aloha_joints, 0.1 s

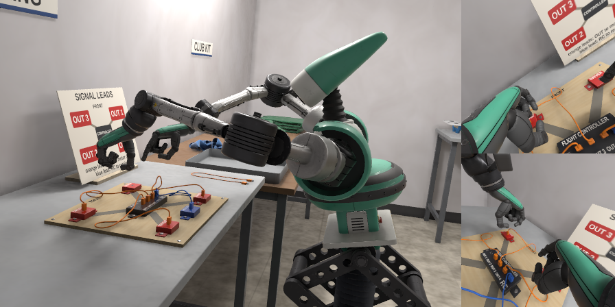R joints 136 25 -117 100 -97 26 -114, 577 91 121, 5 41 -91, 87 43 24, 4, tips 21 49 105, 15 94 127, 6 44 75, -10 41 66, -21 39 60. L joints 132 60 -108 96 86 -61 40, 624 267 119, 1 -10 -99, -100 0 -1, 12, tips 18 -28 106, 17 -66 108, 6 -44 74, -10 -40 66, -21 -39 60. Torso joints 158. Base. Camera 39 1367 419, 24 -95 -19, -96 -26 8
[2.296, 1.055, -1.890, 1.680, 1.493, -1.066, 0.700, 0.12, 0.018, -0.028, 0.106, 0.017, -0.066, 0.108, 0.006, -0.044, 0.074, -0.010, -0.040, 0.066, -0.021, -0.039, 0.060, 2.366, 0.443, -2.037, 1.738, -1.690, 0.453, -1.992, 0.05, 0.021, 0.049, 0.105, 0.015, 0.094, 0.127, 0.006, 0.044, 0.075, -0.010, 0.041, 0.066, -0.021, 0.039, 0.060, 0.158, 0.000, 0.000, 0.000]

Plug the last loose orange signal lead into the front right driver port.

[2.309, 1.010, -1.876, 1.696, 1.522, -1.164, 0.874, 0.12, 0.018, -0.027, 0.106, 0.018, -0.065, 0.107, 0.006, -0.044, 0.074, -0.010, -0.040, 0.065, -0.021, -0.039, 0.060, 2.430, 0.489, -2.068, 1.860, -1.849, 0.554, -1.706, 0.25, 0.017, 0.028, 0.107, 0.015, 0.088, 0.121, 0.006, 0.044, 0.075, -0.010, 0.041, 0.066, -0.021, 0.039, 0.060, 0.158, 0.000, 0.000, 0.000]
